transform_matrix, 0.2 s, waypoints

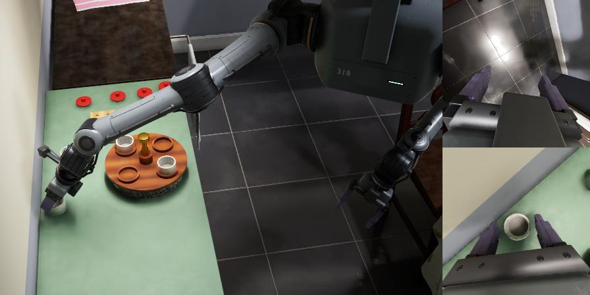R 502 -751 911, -1 -50 -86, -100 2 0, 68. L 161 34 789, 26 -38 -89, -15 -92 35, 94. Base. Camera 1464 86 2193, -69 -25 -68, -34 94 0
right matrix: -0.017 -1.000 -0.010 0.502 -0.864 0.020 -0.503 -0.751 0.503 0.000 -0.864 0.911; gripper: 0.068
left matrix: 0.952 -0.153 0.264 0.161 -0.042 -0.923 -0.383 0.034 0.302 0.353 -0.885 0.789; gripper: 0.094
base: 0.000 0.000 0.000

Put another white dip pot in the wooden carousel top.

right matrix: -0.012 -1.000 -0.005 0.501 -0.868 0.013 -0.497 -0.752 0.497 -0.002 -0.868 0.890
left matrix: 0.952 -0.153 0.266 0.162 -0.042 -0.923 -0.381 0.034 0.304 0.352 -0.885 0.789
